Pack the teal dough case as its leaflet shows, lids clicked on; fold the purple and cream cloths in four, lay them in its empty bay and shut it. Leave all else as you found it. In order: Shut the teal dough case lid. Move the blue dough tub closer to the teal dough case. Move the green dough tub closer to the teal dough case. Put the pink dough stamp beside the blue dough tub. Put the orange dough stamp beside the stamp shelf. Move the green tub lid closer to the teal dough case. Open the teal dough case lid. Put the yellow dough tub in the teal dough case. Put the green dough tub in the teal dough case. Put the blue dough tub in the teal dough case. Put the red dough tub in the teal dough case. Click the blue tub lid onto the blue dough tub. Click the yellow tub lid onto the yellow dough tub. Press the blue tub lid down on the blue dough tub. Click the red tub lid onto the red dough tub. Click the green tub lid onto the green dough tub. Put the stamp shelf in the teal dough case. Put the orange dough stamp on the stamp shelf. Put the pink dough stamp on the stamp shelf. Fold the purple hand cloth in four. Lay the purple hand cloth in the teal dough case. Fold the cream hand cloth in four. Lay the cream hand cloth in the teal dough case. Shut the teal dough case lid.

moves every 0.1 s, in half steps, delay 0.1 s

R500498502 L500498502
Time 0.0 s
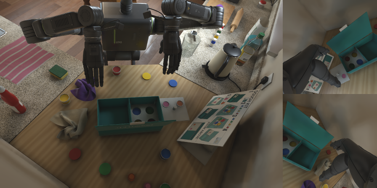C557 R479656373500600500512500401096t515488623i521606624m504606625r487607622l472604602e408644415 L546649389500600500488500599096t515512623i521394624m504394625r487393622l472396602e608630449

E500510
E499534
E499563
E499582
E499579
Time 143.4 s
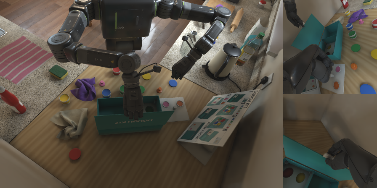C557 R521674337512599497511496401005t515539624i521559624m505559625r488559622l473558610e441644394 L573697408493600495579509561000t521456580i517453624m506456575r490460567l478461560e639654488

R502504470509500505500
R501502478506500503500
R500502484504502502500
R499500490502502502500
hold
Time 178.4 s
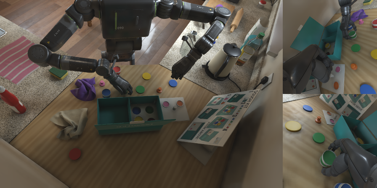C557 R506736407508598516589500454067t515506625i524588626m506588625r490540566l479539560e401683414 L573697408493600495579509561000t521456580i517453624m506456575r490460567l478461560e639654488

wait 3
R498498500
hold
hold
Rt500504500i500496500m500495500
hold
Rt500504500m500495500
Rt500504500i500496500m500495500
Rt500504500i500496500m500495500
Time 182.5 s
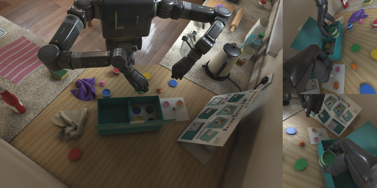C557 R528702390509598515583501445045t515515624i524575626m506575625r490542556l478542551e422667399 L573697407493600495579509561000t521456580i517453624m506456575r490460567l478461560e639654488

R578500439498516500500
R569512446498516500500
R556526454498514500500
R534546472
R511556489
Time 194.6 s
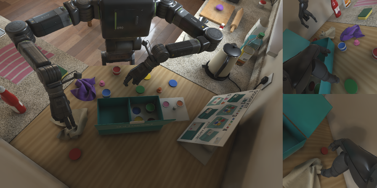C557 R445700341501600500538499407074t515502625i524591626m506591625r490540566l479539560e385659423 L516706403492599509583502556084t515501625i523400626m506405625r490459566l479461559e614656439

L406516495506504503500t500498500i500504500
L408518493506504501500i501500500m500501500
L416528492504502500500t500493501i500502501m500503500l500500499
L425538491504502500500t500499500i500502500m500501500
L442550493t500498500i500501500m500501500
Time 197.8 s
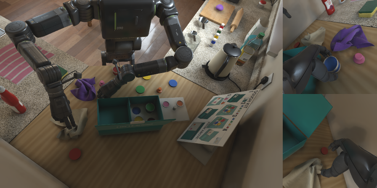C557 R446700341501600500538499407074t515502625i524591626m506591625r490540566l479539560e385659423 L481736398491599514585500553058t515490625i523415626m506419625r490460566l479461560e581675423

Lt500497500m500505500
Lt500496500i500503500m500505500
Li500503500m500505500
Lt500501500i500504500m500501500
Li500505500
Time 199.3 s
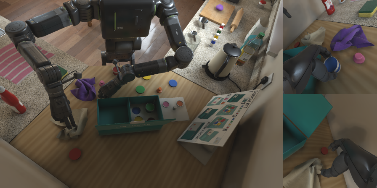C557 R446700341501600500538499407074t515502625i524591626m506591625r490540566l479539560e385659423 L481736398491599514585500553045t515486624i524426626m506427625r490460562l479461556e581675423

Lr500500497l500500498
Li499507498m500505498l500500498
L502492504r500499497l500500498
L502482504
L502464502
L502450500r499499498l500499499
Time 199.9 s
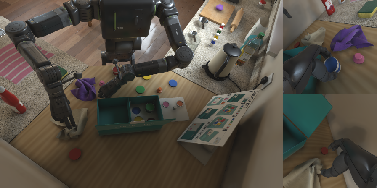C557 R446700341501600500538499407074t515502625i524591626m506591625r490540566l479539560e385659423 L481736398491599514585500553045t515487625i524427625m507428625r490459558l479460552e582674423

L506434499e505456493
L510422497
L519410492t502487498r500498499l500499499
L524406489
L532408486
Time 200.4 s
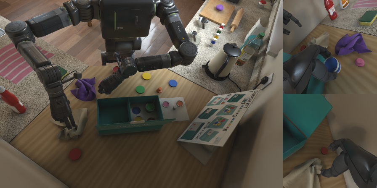C557 R445700341501600499538499407074t515502625i524591626m506591625r490540566l479539560e385659423 L482720397491599514585500553045t515487624i524427625m507428625r490458556l478459551e584665422

L543412479500496500500
L560430471500490500500
L573454464500482500500e552474522
L584476458502476500500e555484527
L588490456502474500500e555488529
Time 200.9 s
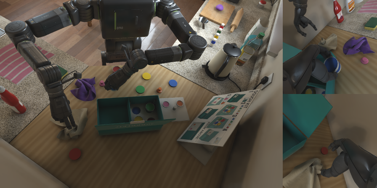C557 R445700341501600500538499407074t515502625i524591626m506591625r490540566l479539560e385659423 L493703391490599514581500558045t516487624i524427625m507428625r490457556l478458551e593656425

L590496453500472500500
L590500455500472500500
L588498454500472500500
L588502456500472500500
L579512459500476500500
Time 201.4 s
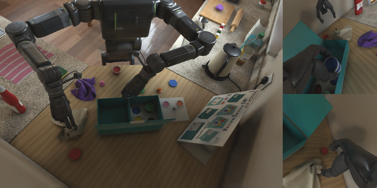C557 R446700341501600499538499407074t515502625i524591626m506591625r490540566l479539560e385659423 L514702380487598512567500575045t516487624i524427625m507428625r490457556l478458551e605655432

L558528473500484500500t500487499
L534544486
L515552496e503522504
L504550500e498518500
L500544502498498500500
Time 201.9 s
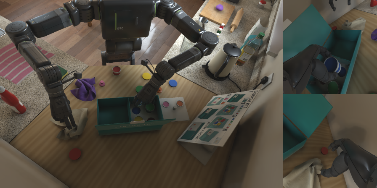C557 R446700341501600500538499407074t515502625i524591626m506591625r490540566l479539560e385659423 L526710373485598511557500582045t516487624i524427625m507428625r490457556l478458551e610659436

L500540504
L502534504
L502534502
L502536502
L502536502
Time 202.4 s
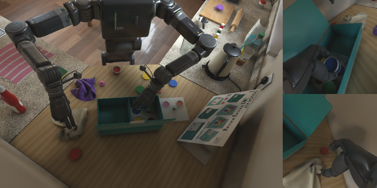C557 R445700341501600500538499407074t515502625i524591626m506591625r490540566l479539560e385659424 L526720373485598510557500582045t516487624i524427625m507428625r490457556l478458551e609663436

L502534502
L502530502
L502526504
L502516502
L502506502
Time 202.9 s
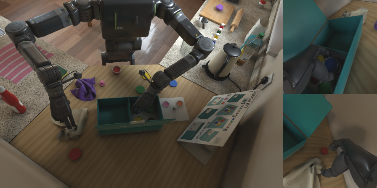C557 R446700341501600500538499407074t515502625i524591626m506591625r490540566l479539560e385659423 L526728373486598510557500582045t516487624i524427625m507428625r490457556l478458551e609668436

hold
hold
L502500504
L502502504
L502504504
L502506504
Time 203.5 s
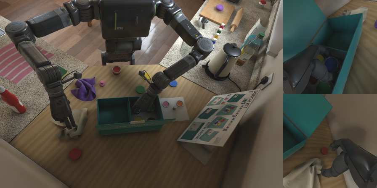C557 R446700341501600500538499407074t515502625i524591626m506591625r490540566l479539560e385659423 L526730373485598510557500582045t516487624i524427625m507428625r490457556l478458551e608669436

L502508504
L502508504
L502508504
L502508502
L502508502
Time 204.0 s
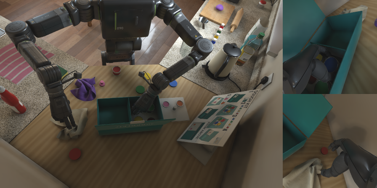C557 R446700341501600500538499407074t515502625i524591626m506591625r490540566l479539560e385659423 L526732373486598510557500582045t516487624i524427625m507428625r490457556l478458551e608670436

L502508502
L502508504
L502508502
L502508502
hold
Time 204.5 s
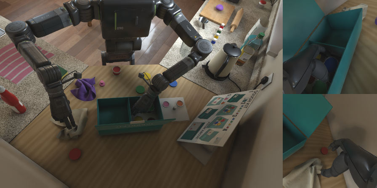C557 R446700341501600500538499407074t515502625i524591626m506591625r490540566l479539560e385659423 L526734373485598510557500582045t515487624i524427625m507428625r490457556l478458551e608671436

hold
hold
L503500506t500493500i500503500m500503500
L503498508t500501500i500501500m500501500
Li500499500m500499500
L503500506t500502500i500499500m500499500
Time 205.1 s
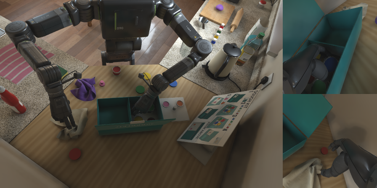C557 R445700341501600500538499407074t515502625i524591626m506591625r490540566l479539560e385659423 L526735374485598510557500582046t515487625i524426626m507427625r490457556l478458551e608672436

Lt500503500i500499500m500498500
R502496504 Lt500503500i500498500m500498500
Li500493500m500493500r500502504l500501503
Lt500499500i499493500m500493500r500501503
Li500496500r500502507l501502506
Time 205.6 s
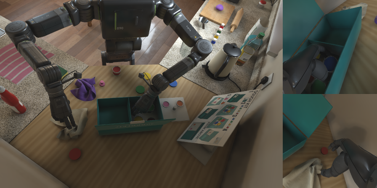C557 R446700341501600499538499407074t515502625i524591626m506591625r490540566l479539560e385659424 L526735374485598510557500582054t515491624i524421626m507422625r490457557l478459551e608672437

Lm500499500r500500504l500501504
Lr500500504l500500503
Lr500500502l500500502
Lr500500502
L502494502
L502488502r500501501l501500501
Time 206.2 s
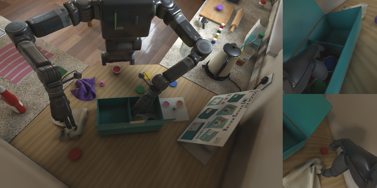C557 R445700341501600500538499407074t515502625i524591626m506591625r490540566l479539560e385659424 L526735374485598510557500582057t515489624i524417626m507417625r490459564l478460558e608672437

L502480502r500501501e502484498
L502474502
L502468502
L502466504r500500501
L502456502
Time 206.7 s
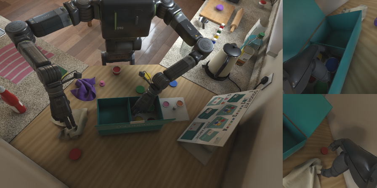C557 R446700341501600499538499407074t515502625i524591626m506591625r490540566l479539560e385659424 L526731374486598510557500582057t515489624i524417626m507417625r490459565l479460559e609669436

L502442502
L500426502l500501501
L499420506
L496428516498506500500m500499500e506462501
L493444527494516497500e504466500
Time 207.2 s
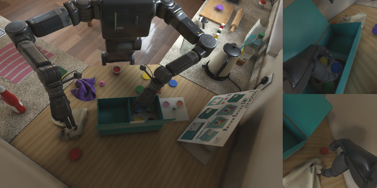C557 R446700341501600500538499407074t515502625i524591626m506591625r490540566l479539560e385659424 L526718374485598510557500582057t515489624i524417626m507417625r490460566l479461560e610663436

L487462541491526493500t500502500i500499500m500498500
L482480550489532493500
L479488556489534493500t500502500i500498500m500498500
L477492560487536492500
L479492560487536490500t500502500i500498500m500498500
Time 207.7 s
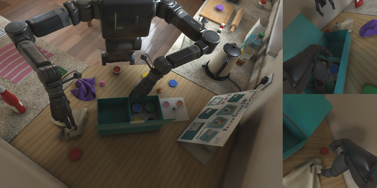C557 R445700341501600500538499407074t515502625i524591626m506591625r490540566l479539560e385659424 L523709383491599505572503570060t515491624i524416626m507415625r490460566l479461560e612658437

L478494562487536490500i500498500
L479494560487536490500t500503500i500497500m500498500
L476494562487536492500t500502500
L477494560489538493500t500502500i500498500m500498500e497484496
L477496560489536491500e495484493
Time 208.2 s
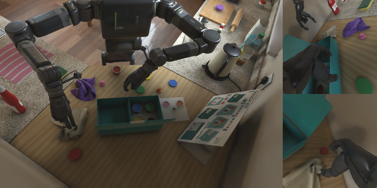C557 R445700341501600500538499407074t515502625i524591626m506591625r490540566l479539560e385659424 L517708396499600495589503545066t515494624i524413626m507413625r490460566l479461560e613657438

L476500562487536492500t500502500i500498500m500498500
L472502565487536494500
L469508571488536497500t500502500m500498500
L465512576488538499500
L462518582488538501500t500502500i500499500
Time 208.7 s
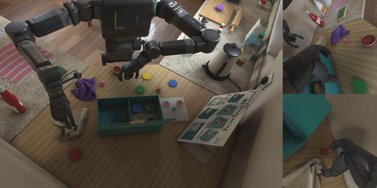C557 R445700341501600499538499407074t515502625i524591626m506591625r490540566l479539560e385659423 L511708410502599485599501517070t515496625i524410626m507410625r490460566l479461560e611655436

L460522582488538501500
L458524582488538501500t500502500i500498500m500498500
L458524580488538501500e465514474
L461526576488536501500
L463530570488532501500
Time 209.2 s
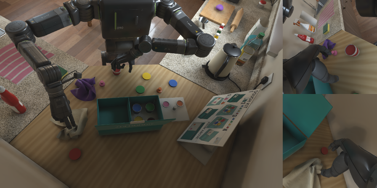C557 R445700341501600500538499407074t515502625i524591626m506591625r490540566l479539560e385659423 L501714428496597475599501486075t515498625i524409626m507408625r490460566l479461560e604660431

L468540563492524501500
L476554549496514502500
L486560537t500498500m500501500
L491560525t500494500i499502500m499503500r500500498l500499498
L496552516t500501500i500499500m499500500r500501500l500499500
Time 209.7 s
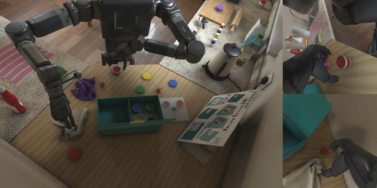C557 R445700341501600500538499407074t515502625i524591626m506591625r490540566l479539560e385659423 L494725441490595471595500469075t515498625i524408626m507408625r490460566l479461560e596670428

L497546508t500496500i500502500m500503500r500500499l500500499
L502536504t500499500i500501500r500500501l501500501
L502526502t500499500i500499500m500501500
L502516502t500494500i500502500m500503500r500500499l500500499
L502506502t500501500i500499500m500501500r499500500l500501500
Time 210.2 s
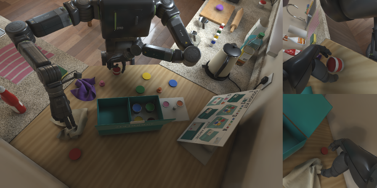C557 R446700341501600499538499407074t515502625i524591626m506591625r490540566l479539560e385659423 L493735443490595471595500469069t515494625i524409626m506411625r490460566l479461560e595679430

Lt500496500i500502500m500503500r500500499l500500499
Lt500503500m500499500r500500501l500500501
hold
Lt500499500m500503500
Lt500497500i500503500m500505500
Lm500505500
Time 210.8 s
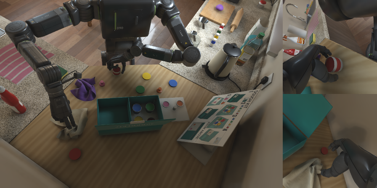C557 R445700341501600500538499407074t515502625i524591626m506591625r490540566l479539560e385659423 L493736443490595471595500469066t515493625i524411626m506413625r490460566l478461560e595680430

Lt500497500i500503500m500505500
Lt500497500i500503500m500505500
Lt500497500i500504500m500505500
Lt500497500m500505500
Lt500496500i500504500m500505500
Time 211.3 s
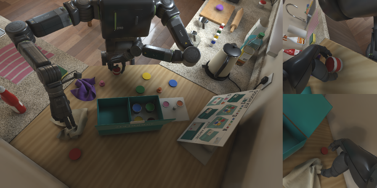C557 R445700341501600500538499407074t515502625i524591626m506591625r490540566l479539560e385659423 L493736443490595471595500469055t515488625i524416626m506421625r490460566l478461560e595680430

Li500504500m500505500
Lt500501500i500505500m500501500
Li500505500
Li500506500m500499500
Li500506500
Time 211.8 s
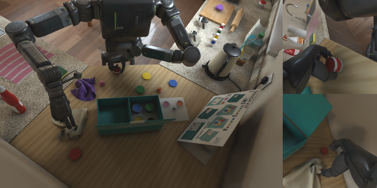C557 R445700341501600500538499407074t515502625i524591626m506591625r490540566l479539560e385659423 L493736443490595471595500469049t515488625i524423626m506425626r490460566l478461560e595680430

Lt500499500i500502500m500501500
Lt500494499i500502499m500503499r500500499l501500499
Lt500489499i499503499m500505499r500500497l501500497
Lt501487499i499506499m500506499
Lm500505499r500500497l501500497
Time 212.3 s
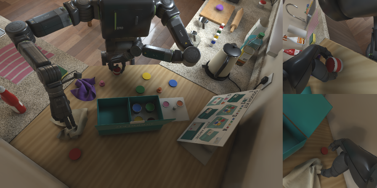C557 R446700341501600500538499407074t515502625i524591626m506591625r490540566l479539560e385659423 L493736443490595471595500469046t515486624i524425626m506426625r490460564l479461558e595680430

Lt501488499i499508499m500506499r500500497l501500497
Lr500500497
Lr500500497l500500498
Lt501487498r500500497l500500498
L502492502
L502482502r500499498l500499498
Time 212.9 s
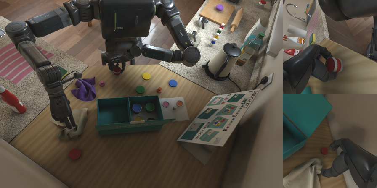C557 R446700341501600500538499407074t515502625i524591626m506591625r490540566l479539560e385659423 L493736443490595471595500469045t515486624i524426626m506427625r490460559l479461553e595680430

L502464502
L502448500
L507434491m500506498r499499499l500499499
L515422480
L524414469
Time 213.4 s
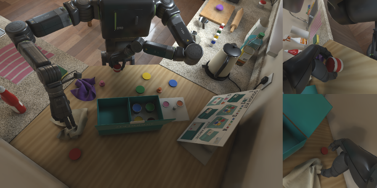C557 R445700341501600500538499407074t515502625i524591626m506591625r490540566l479539560e385659423 L494726442490595471595500469045t515486624i524426626m506427625r490459557l478459551e596673428

L529412461t500487499r500499499l500499499
L534414452
L537420446500498500500
L540436438500490500500
L544456433500478500500e539462531
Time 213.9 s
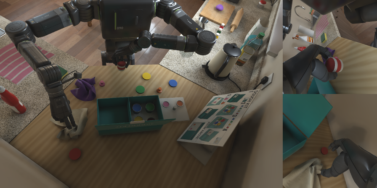C557 R446700341501600499538499407074t515502625i524591626m506591625r490540566l479539560e385659423 L501706431491595471595500470045t515486625i523426626m506427625r490458556l478458551e604654431

L549476425500468500500e537478531
L552488420500462500500
L552496418500460500500
L555498416500460500500
L555498416498460500500
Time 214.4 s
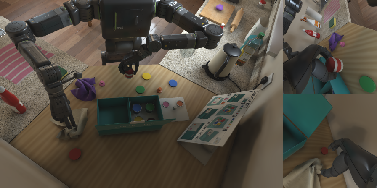C557 R446700341501600499538499407074t515502625i524591626m506591625r490540566l479539560e385659423 L512702412499595470600500497045t515486625i523426626m506427625r490458556l478458551e612649438

L555498416498462498500
L555498416498462498500e509496509
L555498416500462500500e507496507
L555498416500460500500e505494505
L555498416500460500500
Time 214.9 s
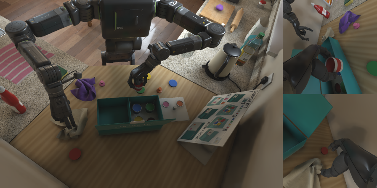C557 R445700341501600499538499407074t515502625i524591626m506591625r490540566l479539560e385659424 L525702391509595471596500528045t515486625i523426626m506427625r490458556l478458551e616649441

L555498416498460500500
L553494416498462500500
L555496416498462500500
L555498416500462500500
L552502420500462500500e480498481
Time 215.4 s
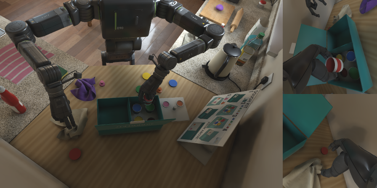C557 R446700341501600499538499407074t515502625i524591626m506591625r490540566l479539560e385659424 L538702371518595475582500557045t515486625i523426626m506427625r490458556l478458550e615650440

L545506427498464500500e480498481
L537520444498472498500
L524538467498484500500
L512552487
L504550498
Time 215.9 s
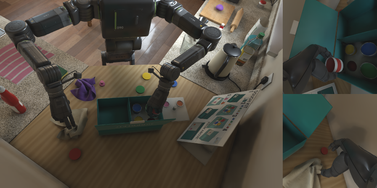C557 R445700341501600499538499407074t515502625i524591626m506591625r490540566l479539560e385658424 L547708357523595480568500574045t515486625i523426626m506427625r490458556l478458550e611651436

L502546502
L502542504
L502538502
L502536502
L502534502
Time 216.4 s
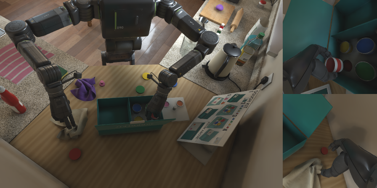C557 R445700341501600499538499407074t515502625i524591626m506591625r490540566l479539560e385658424 L547719356523595479568500574045t515486625i523426626m506427625r490458556l478458550e610658436

L502536504e496514498
L502532504
L502524502
L500514502
hold
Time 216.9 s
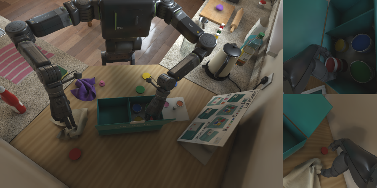C557 R445700341501600500538499407074t515502625i524591626m506591625r490540566l479539560e385659424 L547726356523595479568500574045t515486625i523426626m506427625r490458556l478458550e609661435

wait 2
L502498502
L502500502
L502504504
L502508504
L503510504
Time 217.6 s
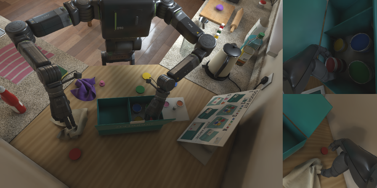C557 R446700341501600500538499407074t515502625i524591626m506591625r490540566l479539560e385659424 L547728357523595479568500574045t515486625i523426626m506427625r490458556l478458550e609662435

L503508504
L502508504
L502508504
L502510502t502487499i500507499r500499500
L502508502
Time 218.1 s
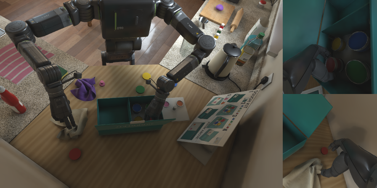C557 R446700341501600500538499407074t515502625i524591626m506591625r490540566l479539560e385659424 L547731357523595479568500574045t515486625i524426626m506427625r490458556l478458550e609664436

L500510502
L500508502
L502508502
L502508502
L502506504
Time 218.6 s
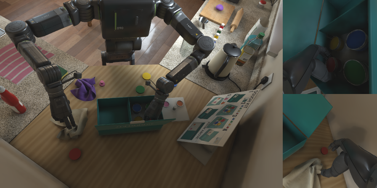C557 R445700341501600500538499407074t515502625i524591626m506591625r490540566l479539560e385659424 L547733357523595479568500574045t516486625i524426626m506427625r490457556l478458550e609666435

L502504504
hold
L502500502
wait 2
L503500504t500490499i499505499m500504499
L505498507t500497500i500502500m500501500
Lt500501500i500499500m500499500
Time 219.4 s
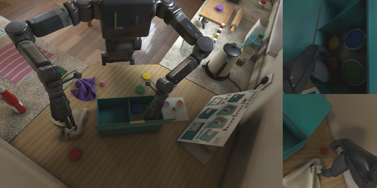C557 R445700341501600499538499407074t515502625i524591626m506591625r490540566l479539560e385659424 L547734357523595479568500574045t516486625i524426626m506427625r490457556l478458550e609666436

Lt500502500i500499500m500499500
L503498504t500502500i500499500m500499500
Lt500503500i500498500m500498500
Lt500505500i500494500m500493500r500501501l500501501
Lt500502499i500493499m500492499r500501504l501503503
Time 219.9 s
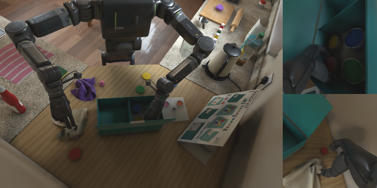C557 R446700341501600500538499407074t515502625i524591626m506591625r490540566l479539560e385659424 L548734357523595479568500574051t516489625i524423626m506424626r490457556l478458550e609666436

Lt500499500i499495500m500495500l500501504
Li499499500m500499500r500501507l500501503
Lr500501505l501501505
Lt499499500r500501505l501501504
Lr500500502l501500504
